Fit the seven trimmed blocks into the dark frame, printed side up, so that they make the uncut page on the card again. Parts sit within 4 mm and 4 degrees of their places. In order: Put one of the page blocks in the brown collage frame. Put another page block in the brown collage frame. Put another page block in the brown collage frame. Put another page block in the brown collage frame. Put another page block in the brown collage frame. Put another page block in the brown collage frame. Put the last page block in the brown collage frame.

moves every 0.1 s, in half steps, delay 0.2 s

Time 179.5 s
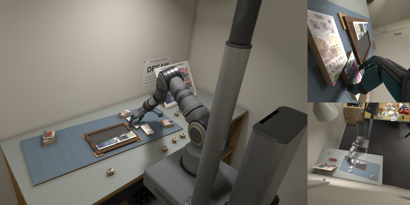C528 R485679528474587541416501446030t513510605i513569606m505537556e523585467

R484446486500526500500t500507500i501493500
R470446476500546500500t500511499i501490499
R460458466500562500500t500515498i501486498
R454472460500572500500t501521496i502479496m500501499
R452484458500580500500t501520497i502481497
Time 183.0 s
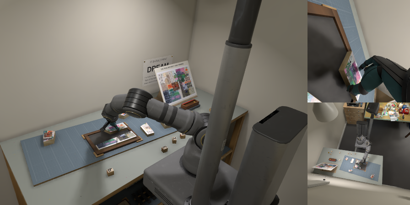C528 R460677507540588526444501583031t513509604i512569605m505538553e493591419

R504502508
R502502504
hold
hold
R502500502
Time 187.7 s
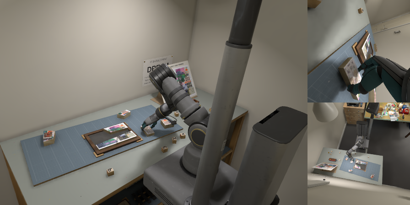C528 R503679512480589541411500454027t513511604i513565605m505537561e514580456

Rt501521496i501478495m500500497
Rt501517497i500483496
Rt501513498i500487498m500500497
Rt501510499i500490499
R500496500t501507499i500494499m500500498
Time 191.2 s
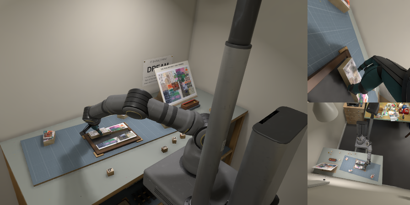C528 R440674492536590524444500583028t512511605i513565605m505538553e493591418

R496510504
R492508506
R490504508
R490502508t500508499i500492499
R494502506m500499501
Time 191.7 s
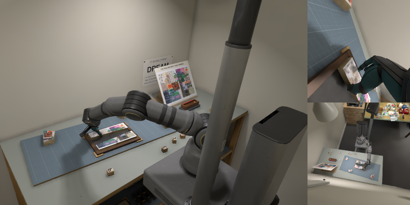C528 R439677493537590524444501583028t513511605i513565606m505538553e492594419

R498502504
hold
R500500502
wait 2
Rt501508499i501494499
Rt501507499m500500501
Ri501495499
Rt501510499i501493499
Rt501512499i501491499m500500499
Rt501513499i501490499
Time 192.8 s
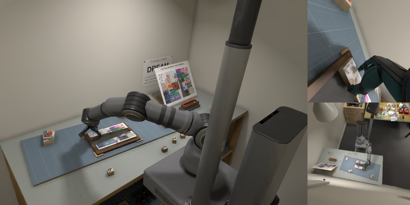C528 R438677494536590524444500583027t512510604i512564605m505537554e492595420

Rt501510499i501492499
Rt500503500i500497500m500500501
R500500504t500499500i500501500
R498498504t500498500
R500496504t500498500i500502500
R500478504t500498500i500503500
R502456506498498500500
R510434520496496498500t500497500i500506500m500500502
R522426540494494494500t501499500m500499505
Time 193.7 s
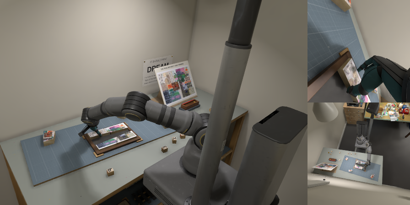C528 R438675494536590524444500583032t512507604i512567605m505537555e492593421

R536438568492490490500m500500505
R550456594490486488500m500500505
R559478612492482488500
R565490620496480490500
R567498622504478494500
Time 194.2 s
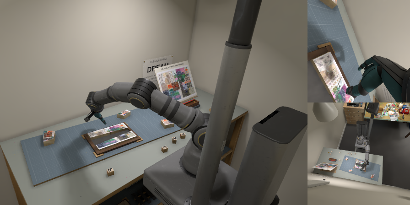C528 R445662507540589522438509578036t512505604i512572605m505537561e498584433

R567500622508476498500i501501500
R567502616514474502500
R563504606518474506500
R550512580516478508500
R532518550512486508500
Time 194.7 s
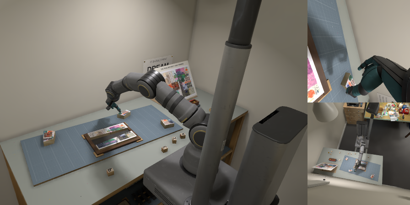C528 R458662532539586532426509567036t513505604i513573605m505537562e504583446

R516516524506492506500
hold
hold
hold
hold
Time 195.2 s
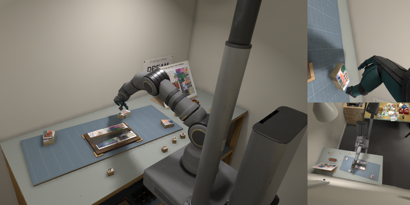C528 R465664544531585543419500559036t513505604i513573605m505537562e508584453

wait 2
R504518506
R506538510500502500500
R510552514
R510552514t500503500i500497500
R510542512t500509500i500492500
R506532506t500504500i500497500
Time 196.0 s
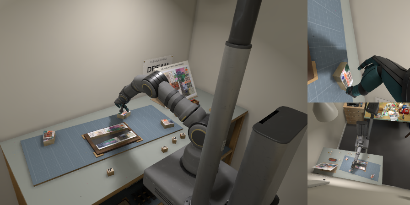C528 R466670546531585542420500559036t513505604i513573605m505537562e507588454

R504516502t501517498i501485498m500500499
Rt500502500i500497500m500500501
Rt500503500i500496500
R500500502t500509499i500489499m500500499
Rt502524494i503475493m500500497
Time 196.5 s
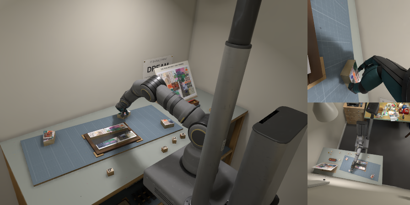C528 R467676547531585542420500559024t513514604i513565605m505537562e506593456

Rt503534489i504467488
R502500500t503529491i504473490m500500497
Rt502525493i502476492m500500497
Rt502521495i500480494
Rt502517497i499483496m500500497
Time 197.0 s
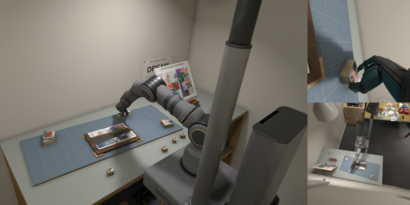C528 R467676547531585543420500560021t513516604i516562605m505537558e506593456

Rt502513498i500487498
R502496500t502508499i500492499m500500498
R502478498t502506499i500494499m500500498
R500458494500502500500t501505499i500495499m500501499
R500442470500506500500t500504499i500496499
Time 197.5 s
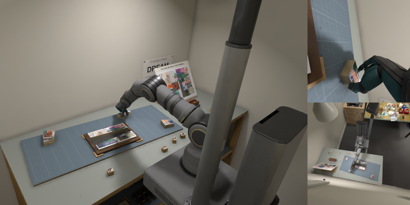C528 R467676547531585542420500560022t513515605i513563605m505537555e507592456

R504442440500512500500t500507499i500493499m500500501
R506456404500518500500t500512498i501489498
R509474382500522500500t501517497i502484497m500500499
R509488368500526498500
R511494364500526498500
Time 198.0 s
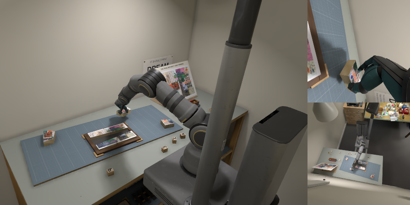C528 R468666535534585540424499565022t513515604i512563605m505537555e504583445

R511500368500526500500t500514497i501486497m500500499
R511508380500524500500t500513498i501487498
R508518412500518498500t499512498i501488498
R504526444500512498500t500511498i502489498
R502520474t500509498i502490498
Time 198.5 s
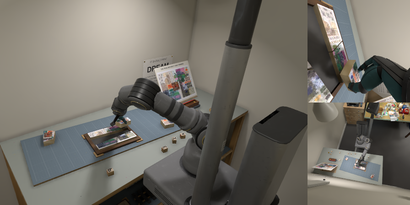C528 R470666503541585532439499579022t513515604i512563605m505537553e498581411

Rt500508499i501491499
Rt500508499i500492499
Rt501511498i501491498
Rt501510499
Rt500509499
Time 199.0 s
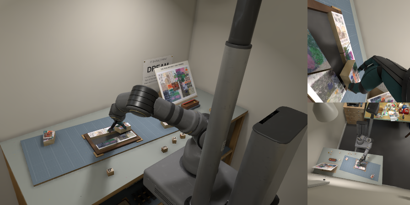C528 R470669500542585531441500581023t513515604i513563606m505537553e497583408

Rt501511498i501490498
R502500502t501515497i501487497
Rt501516497i501486497
Ri501485497
hold
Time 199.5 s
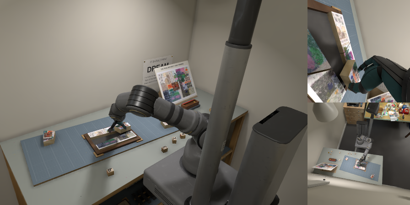C528 R470669500542585531441500581022t513515604i513563605m505537553e497583408

R500500502t501515497i501486497
R500504502500502500500t501514497
R500510502500504498500t501513498i502487498
R500514502
R500514502i502488498
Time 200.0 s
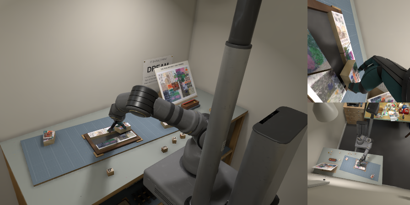C528 R470670500543585531442500581022t513515604i512563605m505537553e496584408

R502518502t501512498
R502522502t500511498i500489498
R506520504t500510498i500490498
R508512506
R508506504
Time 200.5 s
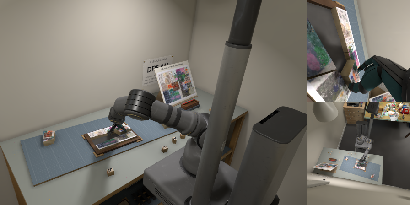C528 R470674500544585531442500582022t512515604i513563605m505537553e495587409

R506504502t501510499
hold
R502502502
hold
hold
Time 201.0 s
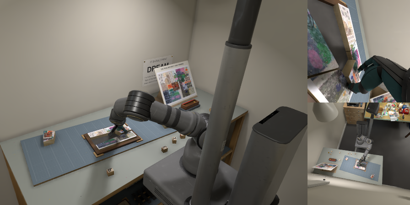C528 R471675501544585531442500582023t512514604i512562605m505537553e494588409

hold
Rt500505499i500495499
Rt499500500i500499500
Rt500499500i500501500
Rt500498500i500502500
Rt500498500i500502500
Rt500497500i500503500
Rt500494500i500507500m500499503
R500498502m500499506
Rt500497500m500499506
Rt501499500m500500505
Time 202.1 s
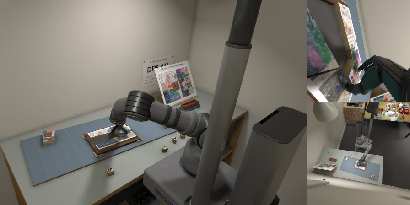C528 R471675501544585531442500582031t512509604i512568605m505537555e494588409

Rm500500504
hold
R502486500
R500464500
R486442500506490500500t500495500i501506500
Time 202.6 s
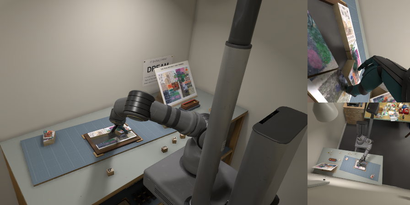C528 R471675501544585531442500582034t513507604i512571605m505536562e494588409

R460430498516472500500t500494500i501507500
R430436494528450502500
R402458491534432508500
R384480491530418510500
R370494493522410512500e480548500
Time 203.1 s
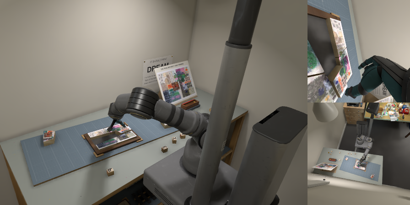C528 R465663501538582544431493572042t513502605i513577605m505536562e497583404

R362500497510410506500e478526550
R358504499498412498500e483500598
R362504499490418488500e495480632
R372496501486428480500e501492636
R386492505486438476500e497530620
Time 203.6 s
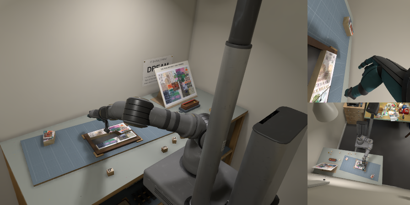C528 R430661500491575565402483506044t513501604i513578605m505536562e493590413

R414504508486454476500
R444518506488470478500
R472518504494484488500
hold
R498502502498498500500
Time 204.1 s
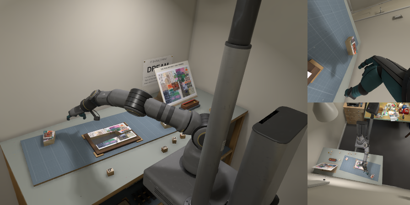C528 R408663500482583552405500468044t513501604i513578605m505536562e493599433

hold
hold
R502498502
hold
hold
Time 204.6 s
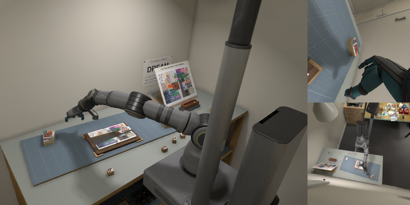C528 R408663500482584551406500467044t513501604i513578605m505536562e493600434

B500504500
B500516500
B500531500
B500545500
B500553500
B500555501
